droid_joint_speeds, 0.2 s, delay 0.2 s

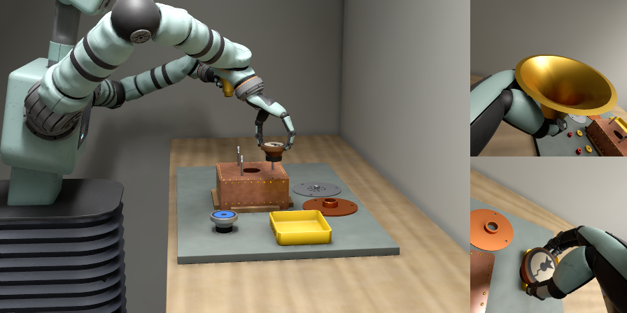R joints 142 66 -127 109 -118 79 -102, 555 -241 1027, 0 0 -100, 83 -56 -1, 50, tips 12 8 104, 21 71 105, 5 71 105. L joints 17 75 13 106 141 -56 50, 498 303 1079, 0 -95 -31, -100 0 0, 28, tips 13 -19 104, 20 -58 105, 5 -60 105. Torso joints 186. Base. Camera 349 -1661 1363, 8 97 -25, 100 -9 -1

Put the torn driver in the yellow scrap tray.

[-0.55, 0.26, 0.13, -0.30, -0.23, -0.24, -0.10, 0.56, 0.000, 0.000, 0.000, 0.000, 0.000, 0.000, 0.000, 0.000, 0.000, 0.00, 0.01, 0.02, 0.00, 0.01, 0.00, 0.01, 0.84, 0.000, 0.000, 0.000, 0.000, 0.000, 0.000, 0.000, 0.000, 0.000, -0.005, 0.000, 0.000, 0.00]
